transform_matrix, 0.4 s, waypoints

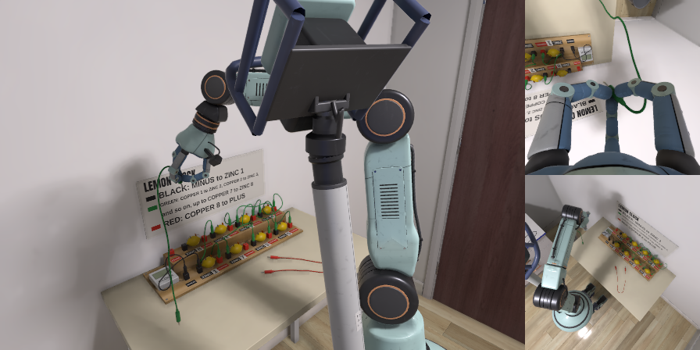R 392 259 434, 35 37 -86, 40 77 49, 7, tips 0 -10 130, 11 6 132, -11 5 133. Base. Camera -300 563 697, 72 -60 -34, -65 -76 -4
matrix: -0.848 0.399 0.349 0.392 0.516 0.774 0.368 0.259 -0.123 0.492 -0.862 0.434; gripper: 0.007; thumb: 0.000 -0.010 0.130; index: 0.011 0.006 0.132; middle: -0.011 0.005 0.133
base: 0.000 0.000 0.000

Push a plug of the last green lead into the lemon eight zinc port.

matrix: -0.715 0.574 0.399 0.381 0.698 0.561 0.445 0.243 0.032 0.596 -0.802 0.552; gripper: 0.000; thumb: 0.000 -0.010 0.132; index: -0.004 0.003 0.120; middle: 0.005 0.003 0.121
